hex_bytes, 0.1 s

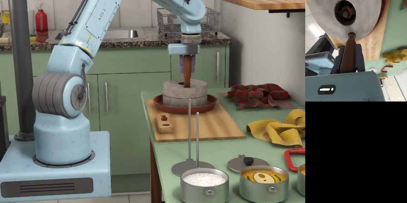R 126 344 1722, 0 100 0, 100 0 8, 25. Camera 1285, 0 26 97, 100 2 0

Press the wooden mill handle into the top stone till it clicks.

800800845800800800FEA
